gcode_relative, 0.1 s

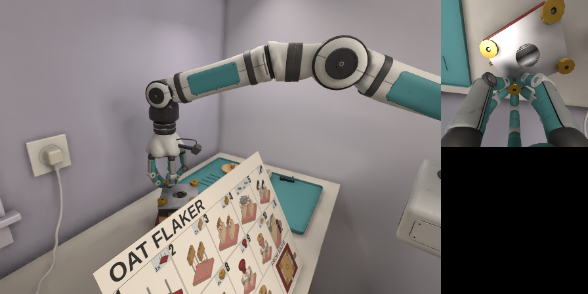R 701 355 907, 0 0 -100, 56 83 0, 21, tips 0 -19 146, 18 -6 146, 11 15 146, -11 15 146, -17 -6 147. Base. Camera 166 722 1259, 62 -70 -36, -73 -68 4

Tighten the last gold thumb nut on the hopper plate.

G91 G1 X0.5 Y0.6 Z0.0 A0.0 B0.0 C-11.1 S5.6
